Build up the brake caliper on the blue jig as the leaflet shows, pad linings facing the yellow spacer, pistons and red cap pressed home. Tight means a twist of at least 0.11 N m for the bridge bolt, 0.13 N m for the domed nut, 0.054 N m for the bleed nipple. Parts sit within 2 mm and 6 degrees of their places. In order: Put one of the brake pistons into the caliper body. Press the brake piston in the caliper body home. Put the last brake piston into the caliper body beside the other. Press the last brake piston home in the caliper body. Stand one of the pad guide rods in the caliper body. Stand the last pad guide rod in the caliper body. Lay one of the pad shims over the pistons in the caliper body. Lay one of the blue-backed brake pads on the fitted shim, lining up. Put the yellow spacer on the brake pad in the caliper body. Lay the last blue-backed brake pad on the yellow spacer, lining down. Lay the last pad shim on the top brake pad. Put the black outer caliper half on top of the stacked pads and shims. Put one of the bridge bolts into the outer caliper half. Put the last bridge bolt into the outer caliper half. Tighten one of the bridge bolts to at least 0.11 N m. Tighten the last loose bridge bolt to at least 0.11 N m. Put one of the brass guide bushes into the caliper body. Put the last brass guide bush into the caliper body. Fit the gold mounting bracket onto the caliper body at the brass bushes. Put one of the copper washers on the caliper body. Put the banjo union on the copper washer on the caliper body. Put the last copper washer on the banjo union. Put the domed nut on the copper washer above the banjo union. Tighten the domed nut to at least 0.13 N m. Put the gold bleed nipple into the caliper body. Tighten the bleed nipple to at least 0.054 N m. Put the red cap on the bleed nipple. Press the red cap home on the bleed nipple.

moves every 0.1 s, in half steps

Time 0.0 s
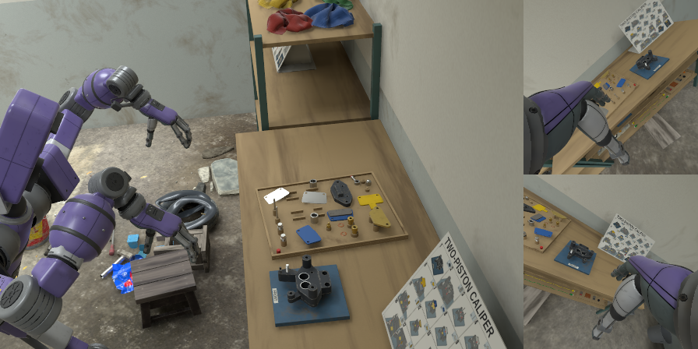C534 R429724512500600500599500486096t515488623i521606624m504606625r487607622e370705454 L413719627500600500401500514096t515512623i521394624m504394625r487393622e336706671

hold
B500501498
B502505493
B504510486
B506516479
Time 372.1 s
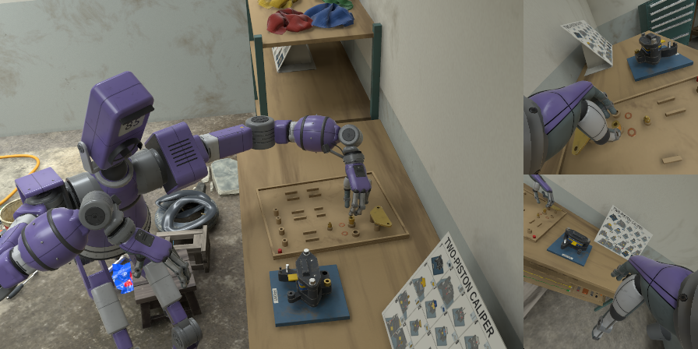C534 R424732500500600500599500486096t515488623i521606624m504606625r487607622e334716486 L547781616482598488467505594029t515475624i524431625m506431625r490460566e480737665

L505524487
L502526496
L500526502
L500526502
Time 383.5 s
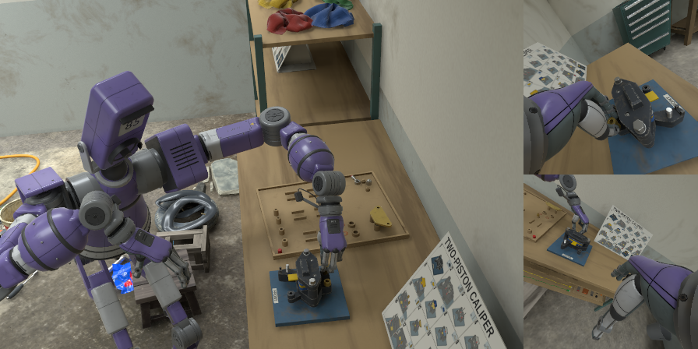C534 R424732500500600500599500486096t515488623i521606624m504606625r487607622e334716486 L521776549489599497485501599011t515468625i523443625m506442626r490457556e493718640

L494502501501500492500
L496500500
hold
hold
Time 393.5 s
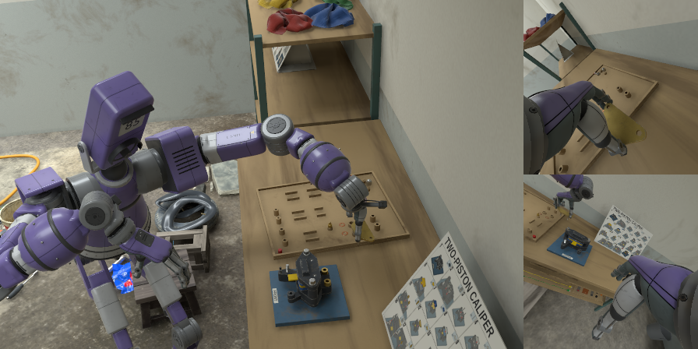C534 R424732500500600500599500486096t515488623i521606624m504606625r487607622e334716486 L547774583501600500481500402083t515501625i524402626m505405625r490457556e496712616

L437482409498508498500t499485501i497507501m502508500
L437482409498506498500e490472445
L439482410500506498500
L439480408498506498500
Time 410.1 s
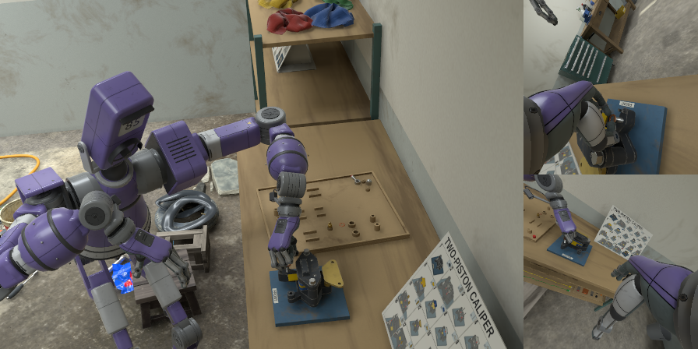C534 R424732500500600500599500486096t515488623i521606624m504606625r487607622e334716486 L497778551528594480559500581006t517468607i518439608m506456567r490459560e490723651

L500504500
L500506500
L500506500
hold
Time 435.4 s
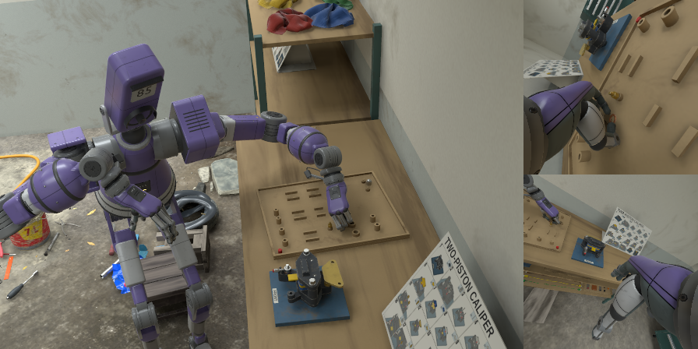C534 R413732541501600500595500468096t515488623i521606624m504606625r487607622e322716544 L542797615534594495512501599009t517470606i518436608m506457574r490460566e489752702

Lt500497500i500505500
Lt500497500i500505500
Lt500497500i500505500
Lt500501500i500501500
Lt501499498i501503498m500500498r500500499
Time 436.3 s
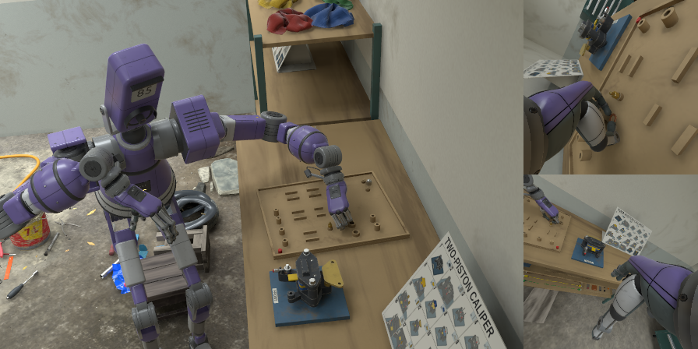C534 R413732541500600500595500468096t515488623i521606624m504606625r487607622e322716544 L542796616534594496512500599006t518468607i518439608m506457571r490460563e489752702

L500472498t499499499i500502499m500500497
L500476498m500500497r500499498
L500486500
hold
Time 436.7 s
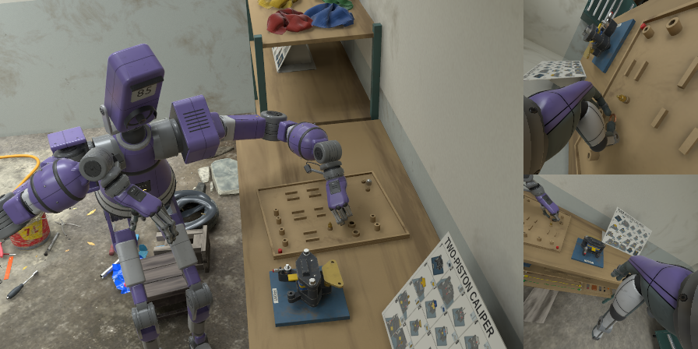C534 R413732541501600500595500468096t515488623i521606624m504606625r487607622e322716544 L542792616534594495512500599006t517468606i518439608m506456567r490459560e489751701

L500498500
hold
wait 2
L488492483500504500500
L474484465500506500500
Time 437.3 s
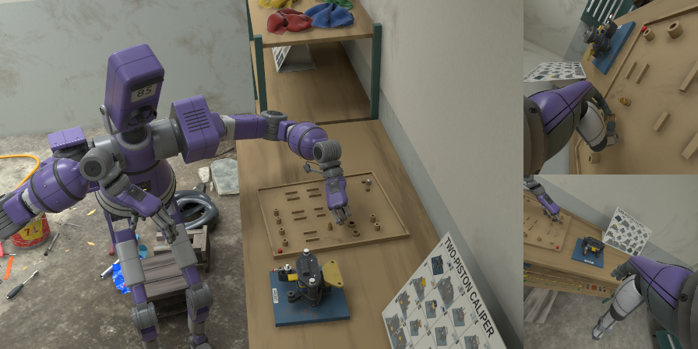C534 R413732541500600500595500468096t515488623i521606624m504606625r487607622e322716544 L540791613534594495514500599006t517468606i518439608m506456567r490459560e490751701

L457474441500512500500
L447468424500514500500e535456468
L442464414500516500500
L440464412500516502500
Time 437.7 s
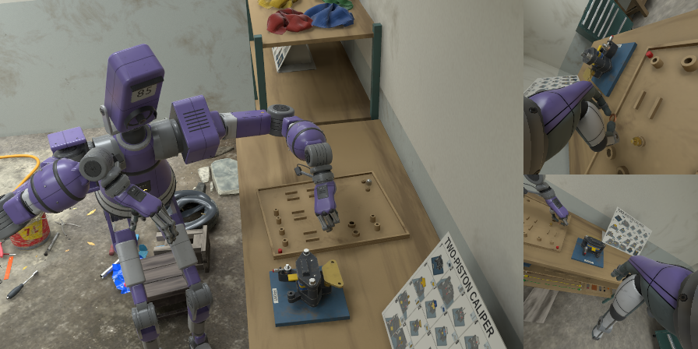C534 R413732541500600500595500468096t515488623i521606624m504606625r487607622e322716544 L530784598534594492524500597006t517468606i518439608m506456567r490459560e496743695

L440462414498516502500
L440462416498516500500
L440462414498518500500
L438462413500518500500t500498499i501504498m500500501
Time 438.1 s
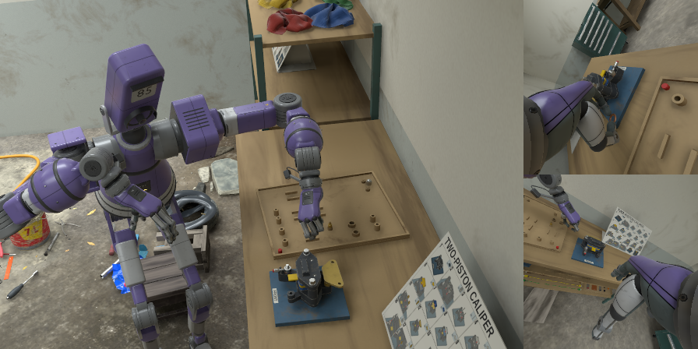C534 R413732541500600500595500468096t515488623i521606624m504606625r487607622e322716544 L517776580532594488535500594006t517468606i518439608m506456567r490459560e504727682

L438464413500516500500i501505498
L440464412500516500500t500497499m500499499r500499499e508426411
L442464416498516502500r500499498e500438413
L445472422498516502500t500496498m500499498e495448418
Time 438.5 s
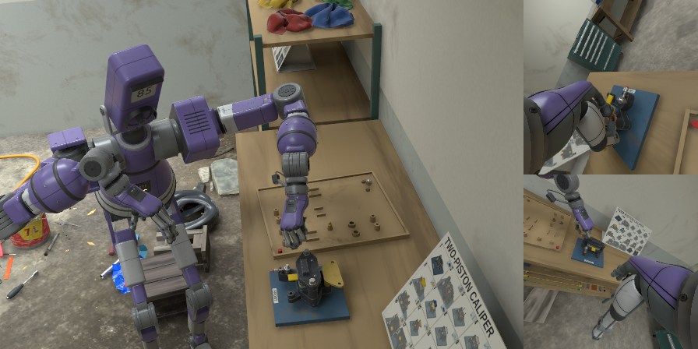C534 R413732541500600500595500468096t515488623i521606624m504606625r487607622e322716544 L505769562530594485545500589006t517468607i518440608m506456566r490458559e505711664

L452494429498514500500m500500498e493464424
L457520441498512500500t500497499i500504498m500500499
L474540463t500498499m500500501r500500501
L490540483498504500500
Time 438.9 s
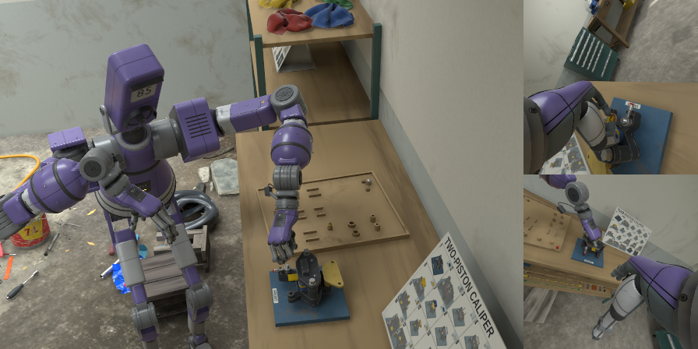C534 R413732541500600500595500468096t515488623i521606624m504606625r487607622e322716544 L497774551529594482551500586006t517469607i518440608m506456566r490458559e504706651

L498530496500502500500i501503498r500501501
L500516500m500501501r500501501
Lm500501501
L500504500
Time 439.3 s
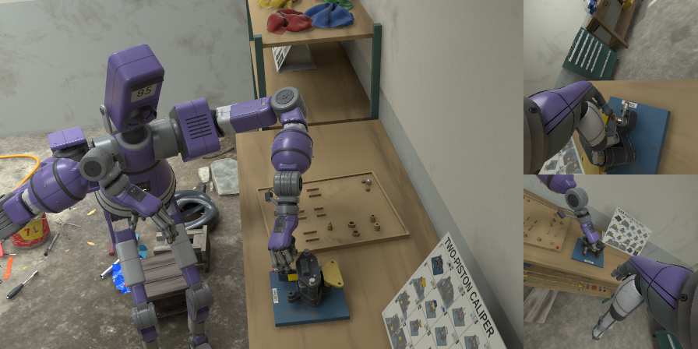C534 R413732541501600500595500468096t515488623i521606624m504606625r487607622e322716544 L497777551529594482552500585006t517469607i518440608m506456567r490459560e504707649

hold
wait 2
L500502502
hold
L500504502
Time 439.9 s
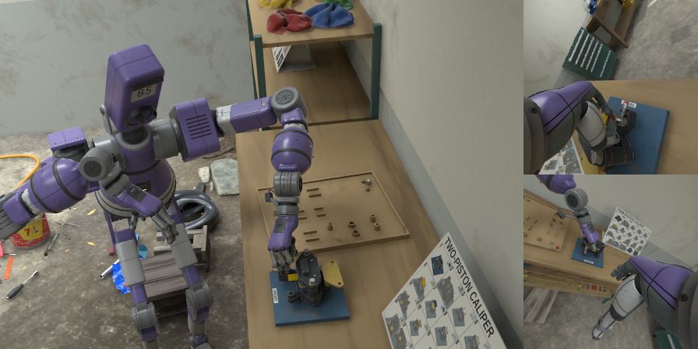C534 R413732541501600500595500468096t515488623i521606624m504606625r487607622e322716544 L497777551529594482552500585006t517469607i518440608m506456567r490459560e504707649

hold
L500504502
L500504500
L500506500
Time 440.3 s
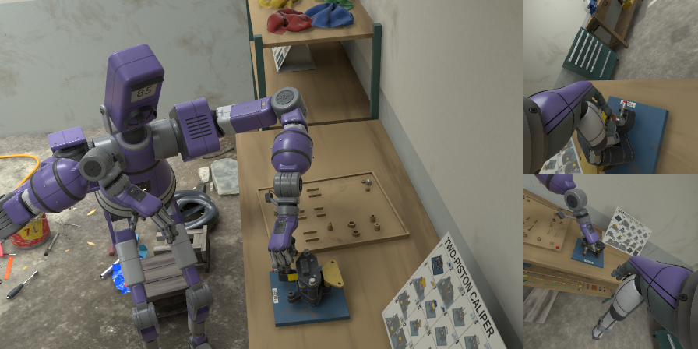C534 R413732541501600500595500468096t515488623i521606624m504606625r487607622e322716544 L497778552529594482552500585006t517469607i518440608m506456567r490459560e504707649

L500506500
hold
hold
Li500502500m500500501
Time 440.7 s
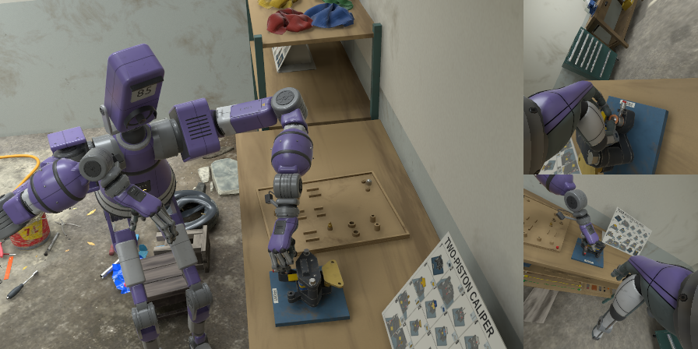C534 R413732541501600500595500468096t515488623i521606624m504606625r487607622e322716544 L497778551529594482552500585003t517467606i519441607m506456567r490459560e504707649

hold
Lt500499499i500503499
L504502500t500498499i500504499m500499499
Lt501497499m500499498r500499499
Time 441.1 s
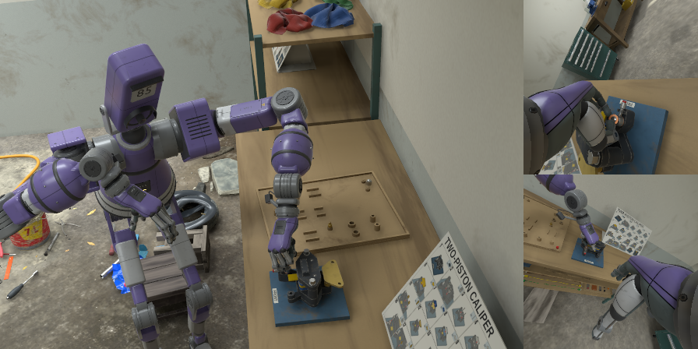C534 R413732541501600500595500468096t515488623i521606624m504606625r487607622e322716544 L497778551529594482552500585002t517466605i518441607m506456568r490459560e504707649

L504502500i501504499r500499498
L504504500t500499500m500500498
L502510502
L500514504t500499500i500503499
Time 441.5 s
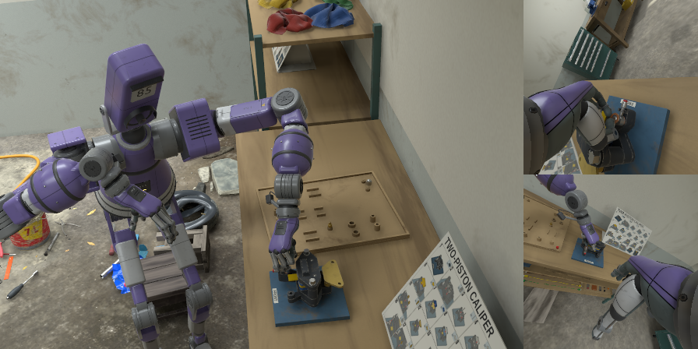C534 R413732541501600500595500468096t515488623i521606624m504606625r487607622e322716544 L498779551529594482552501585000t518463604i519443607m506456565r490458558e504708648

Lm500500499
Lr500500499
L502512504
hold
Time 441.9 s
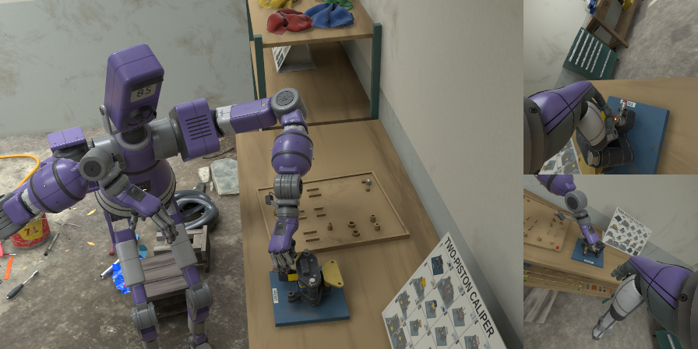C534 R413732541501600500595500468096t515488623i521606624m504606625r487607622e322716544 L497779551529594482552501585000t518462604i519443606m506456565r490458557e504708648

Lt500501501
Lt500503502i500499501m500500502r500500502
Lt500508502i499494501m500500506r500501505
Lt500511503i499490501m500501509r500502508
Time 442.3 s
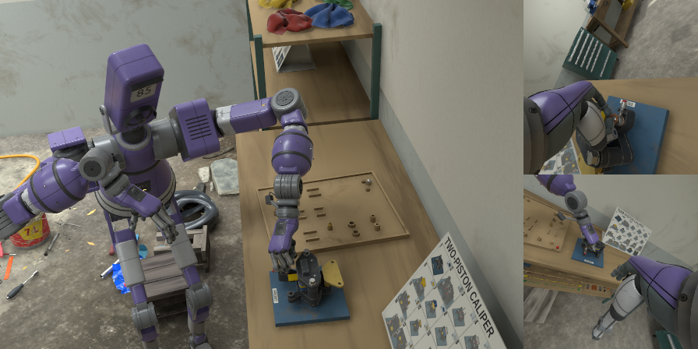C534 R413732541501600500595500468096t515488623i521606624m504606625r487607622e322716544 L497779551529594482552500586000t517463603i518441607m507456567r490458559e504708648

L502508502t500512504i499490501r500502507
L500494498500498500500t500506501i499494500
L498482500500500500500m500500502
L498462500
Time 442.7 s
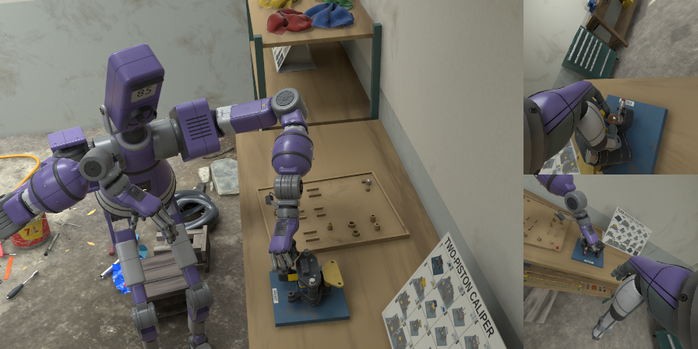C534 R413732541501600500595500468096t515488623i521606624m504606625r487607622e322716544 L497779551529594483551500586015t517474606i517432608m506457574r490460566e504707648

L500446500
L500444500
L500454500
L500474500
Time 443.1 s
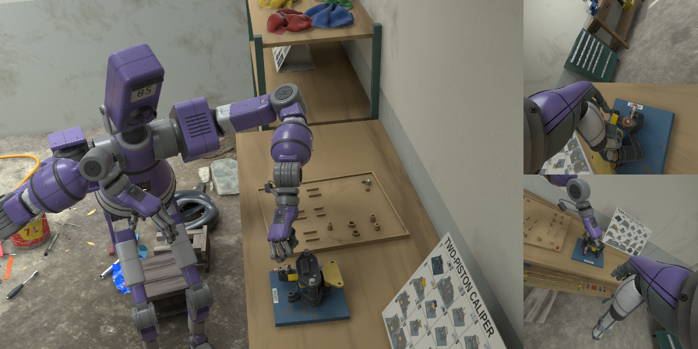C534 R413732541501600500595500468096t515488623i521606624m504606625r487607622e322716544 L497768551529594482552500585015t517474606i517432607m506457575r490460566e504705651

hold
hold
hold
Lt503498501i500497502m500500501
Lt524487503i499479509m499501515r500501507
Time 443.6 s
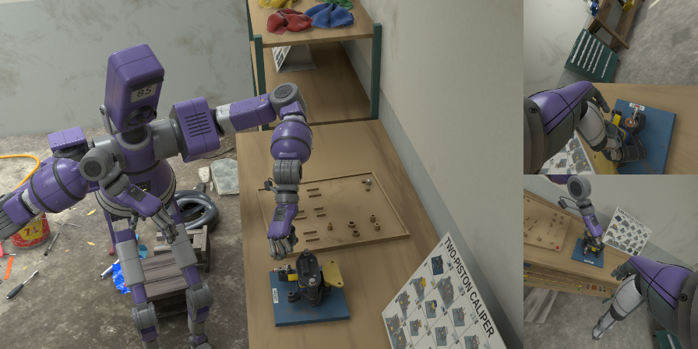C534 R413732541501600500595500468096t515488623i521606624m504606625r487607622e322716544 L497767551529594482552500586015t519473607i517430609m506457575r490460566e504704651

Lt543468496i502452506m497471545r498492533
Lt545450483i503435491m497419544r495451553
Lt525442470i507450485m499397516r492406533
Lt496448468i509471483m501420488r493407504
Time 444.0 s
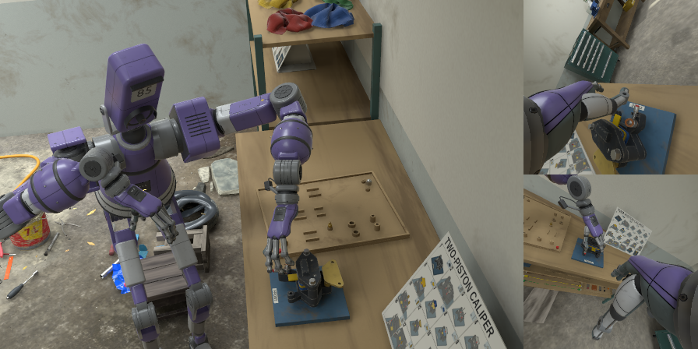C534 R413732541500600500595500468096t515488623i521606624m504606625r487607622e322716544 L497767551529594482552500586037t570419589i521364604m504371621r483396621e504704651

Lt488467478i507490491m501464481r498442482
Lt491486490i503499499m500492493
Lt498505504i495522518m499521512r501504503
Lt495522513i491555530m499569515r503544517
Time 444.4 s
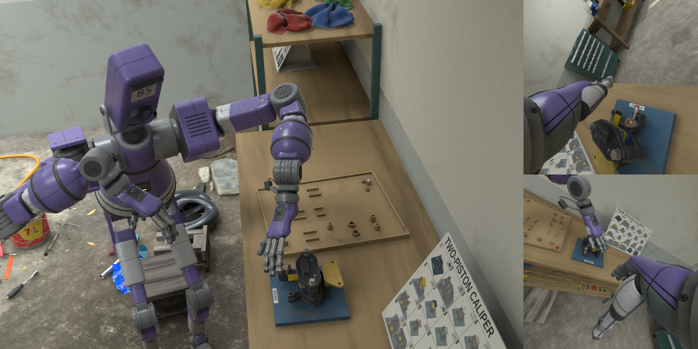C534 R413732541501600500595500468096t515488623i521606624m504606625r487607622e322716544 L497767551529594482552500585019t557400577i523369609m504364616r483365606e504704651

Lt484537514i492581523m501597483r506587498
Lt471546504i497574508m503579456r507588462
Lt470539495i500544498m502538457r505554446
Lt480525494i501517497
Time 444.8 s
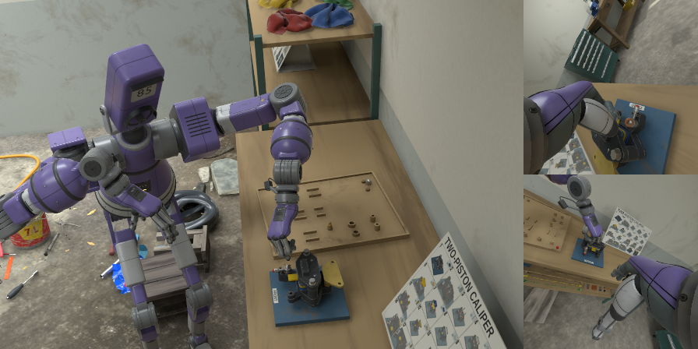C534 R413732541501600500595500468096t515488623i521606624m504606625r487607622e322716544 L497767551529594482552500586000t529449585i517448626m506456581r490459573e504704651

Lt490511497m500502493
Lt496503497i500502499m500500494
L500502500505498505500t497502498i500502499
L500508500510494515500
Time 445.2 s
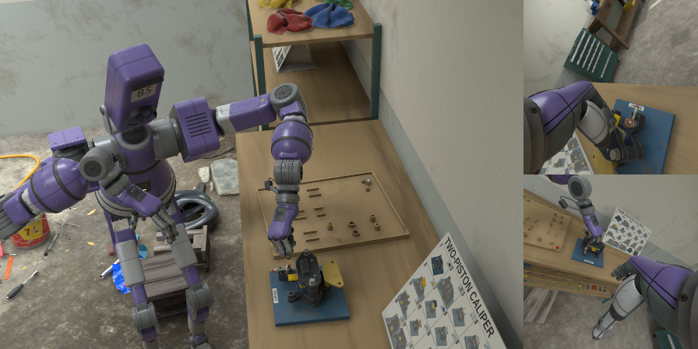C534 R413732541501600500595500468096t515488623i521606624m504606625r487607622e322716544 L497768552527595484551500586000t522455581i517451624m506456574r490459566e504704651

L500516502515492526500i500501500
L500522504520490536500
L500520504518490534500
L498514502513492525500
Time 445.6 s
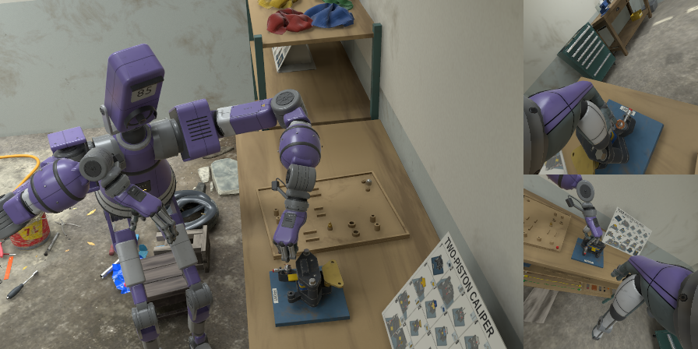C534 R413732541500600500595500468096t515488623i521606624m504606625r487607622e322716544 L497772553505600498545500589000t521456581i517452625m506456574r490459566e504708646

L498508502508496513500
L500504500503498508500
hold
hold
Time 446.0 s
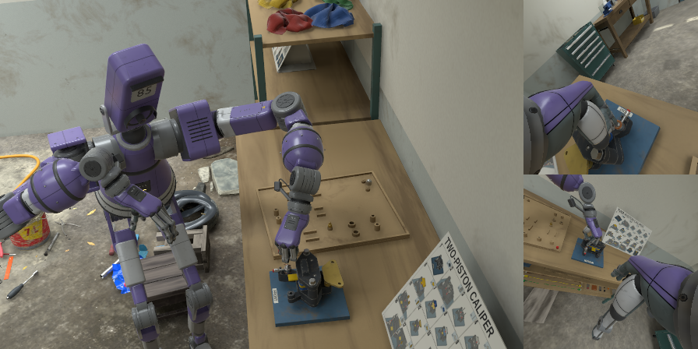C534 R413732541501600500595500468096t515488623i521606624m504606625r487607622e322716544 L496773553500600500544500590000t521456581i517452625m506456574r490459566e504709645

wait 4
L500504500
L500508500
L500510502
L500506500
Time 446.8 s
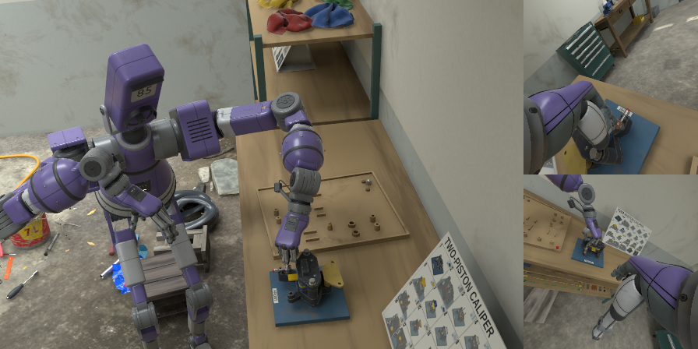C534 R413732541501600500595500468096t515488623i521606624m504606625r487607622e322716544 L496774553500600500544500590000t521456581i517452625m506456574r490459566e504710645

L500504498
hold
L500500496
L500500496
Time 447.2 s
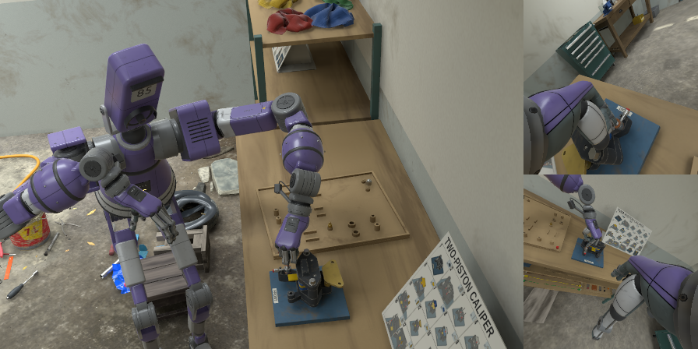C534 R413732541500600500595500468096t515488623i521606624m504606625r487607622e322716544 L496774553500600500544500590000t521456581i517452625m506456574r490459566e504710645

L500500496
L500500496
L500500496
L500500496
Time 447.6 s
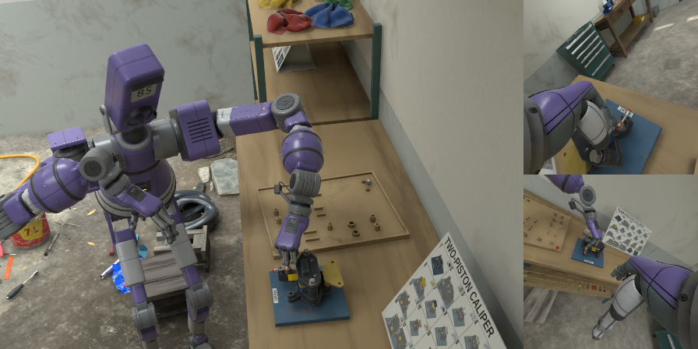C534 R413732541500600500595500468096t515488623i521606624m504606625r487607622e322716544 L496774552500600500544500590000t521456581i517452625m506456574r490459566e504710644

hold
L500496500
L500488500
L500480500
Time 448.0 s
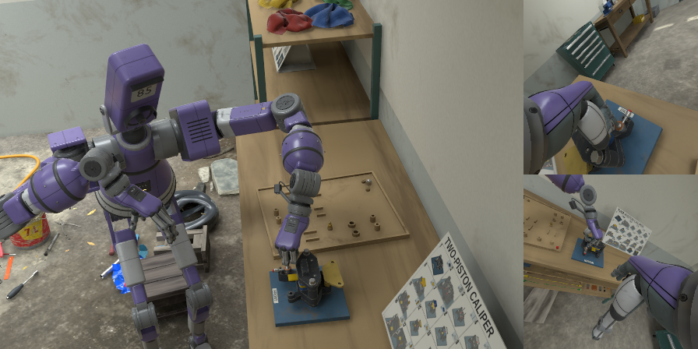C534 R413732541500600500595500468096t515488623i521606624m504606625r487607622e322716544 L496773551500600500544500590000t521456581i517452625m506456574r490459566e504709644

L498484500
hold
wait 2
Lt500500502i499497501
Lt499502518i498483504
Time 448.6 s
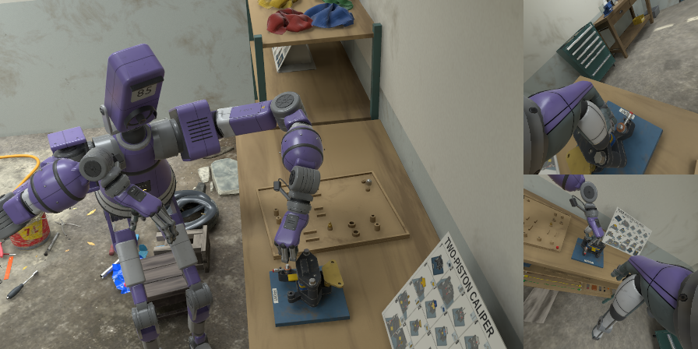C534 R413732541500600500595500468096t515488623i521606624m504606625r487607622e322716544 L496771551500600500544500590000t521456581i517452625m506456574r490459566e504709644

Lt497519538i497462504
Lt495542541i498451499
Lt496552526i500458496
hold
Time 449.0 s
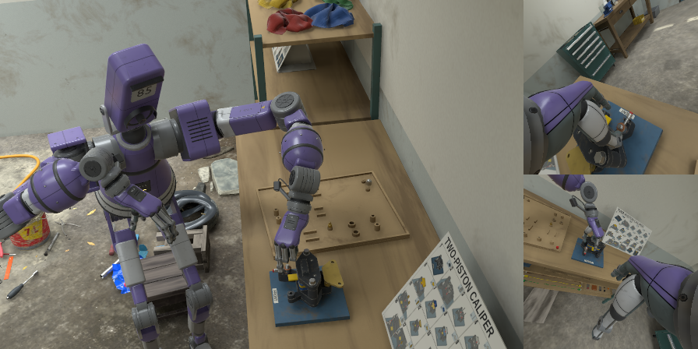C534 R413732541501600500595500468096t515488623i521606624m504606625r487607622e322716544 L496771551500600500544500590046t516491625i515404626m506456574r490459566e504709644

Lt499521498
hold
hold
hold
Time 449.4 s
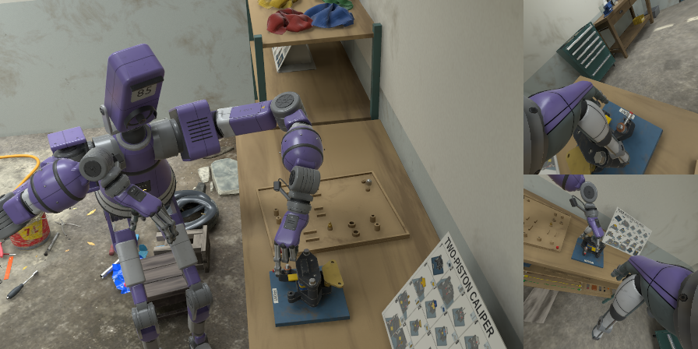C534 R413732541501600500595500468096t515488623i521606624m504606625r487607622e322716544 L496771551500600500544500590071t515512623i515395624m506456574r490459566e504709644

L504480504t500499500i500505501
L507462511t500494501i500511501
L518464530498498498500t500489501i500516501
L530482551498498496500t500485501i500514501
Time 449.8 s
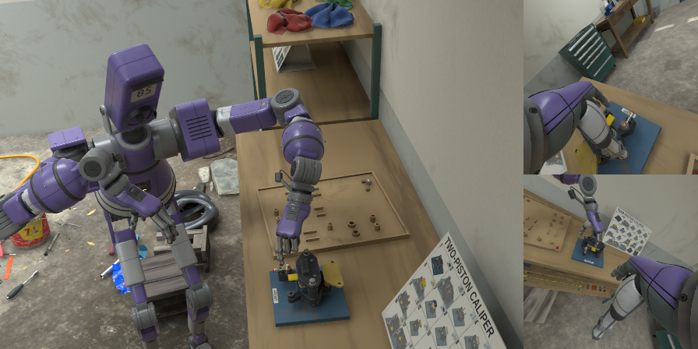C534 R413732541501600500595500468096t515488623i521606624m504606625r487607622e322716544 L498766556501600499543500590057t515504624i515408625m506456574r490459566e504707648

L545498571497498494500t500487500i500513500
L552510585497498492500t500488500i500513500
L555516592495498493500t500487500i500511500
L557516594495498493500t500487500i500512500
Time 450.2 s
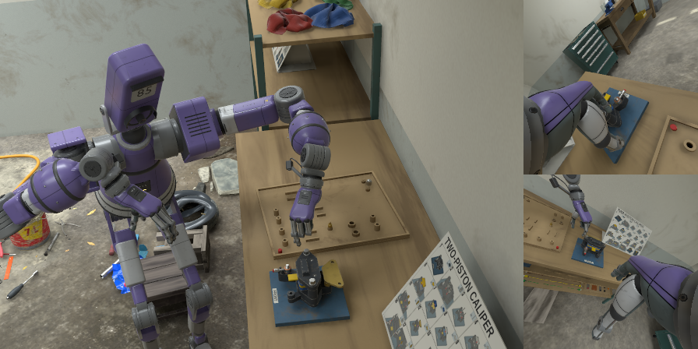C534 R413732541501600500595500468096t515488623i521606624m504606625r487607622e322716544 L509767573506600496542501591034t515488624i515423625m506456574r490459566e506713665

L560516598497496490500t500489500i500510500
L557516596497496490500t500491500i500505500
L558518598497498492500t500495500
L557516596497498492500t500498499i500505499m500500499r500500499
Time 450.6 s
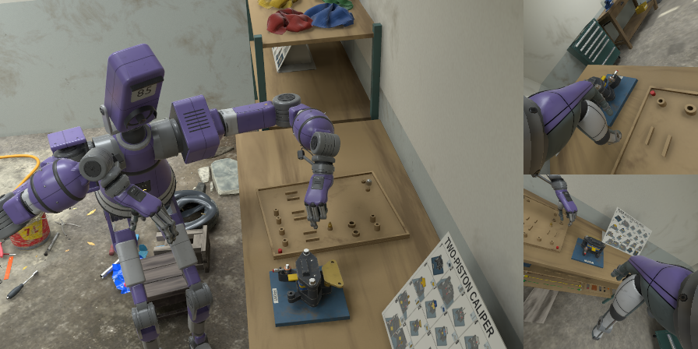C534 R413732541501600500595500468096t515488623i521606624m504606625r487607622e322716544 L522771593512599493540502592020t515478624i516430625m506456574r490459566e503728684

L560516598497498492500t500499500i500502500m500500501r499500500
L559516596497496490500i499500500m500500501
L559516596497496490500t500496500i500503500m501500500r500500499e465554548
L559516596497498490500t500499500i500501500m501500500r501500500e468540540
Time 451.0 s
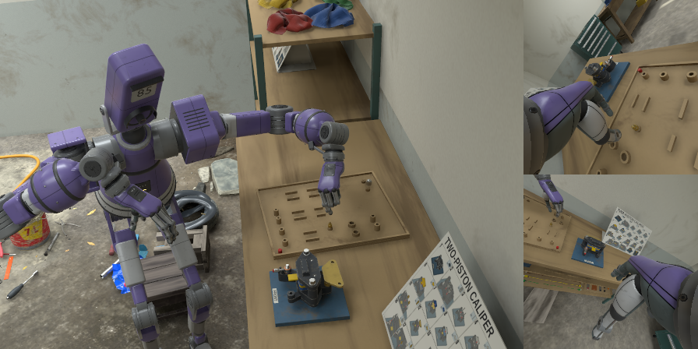C534 R413732541501600500595500468096t515488623i521606624m504606625r487607622e322716544 L534774613519598490538503593017t515476624i515432625m506456574r490459566e496742695

L562516598497498492500t500498500i500502500m500500499
L559516596497496492500t500494499i500505499m500500498r500500499
L559516596497496490500t500499500i500501500m499500500r499500500
L560516598497496490500i500498500m500500501
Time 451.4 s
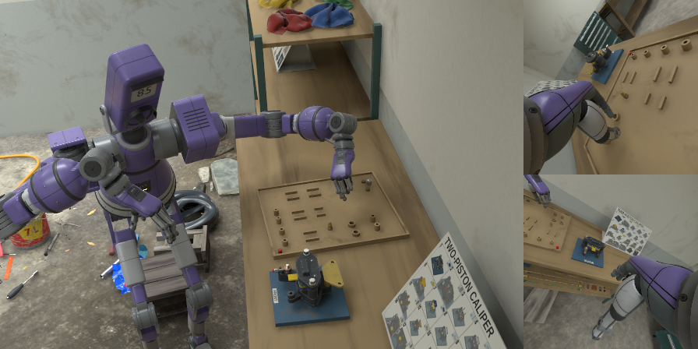C534 R413732541501600500595500468096t515488623i521606624m504606625r487607622e322716544 L546778633525596487536503593012t515473624i516435625m506457573r490459565e490750701

L559514596495498491500t500502501r500500501
L559514594497498490500m500500501
L559516596497496490500e499496506
L559516596497496490500e504488504
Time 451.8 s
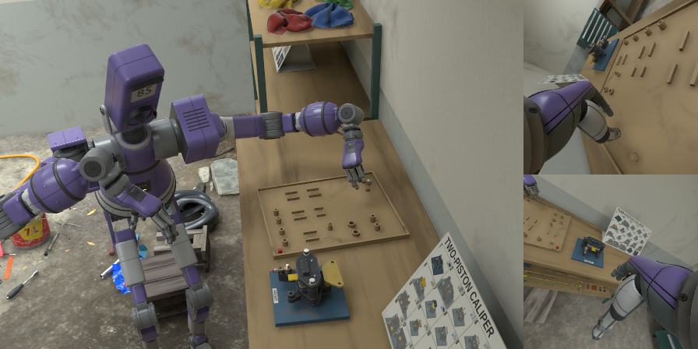C534 R413732541501600500595500468096t515488623i521606624m504606625r487607622e322716544 L558781653531594484534504594015t515475625i516432625m506457574r490459566e488752703

L559516594497496490500
L557514588497498492500
L544510567499498494500
L532506547499498494500
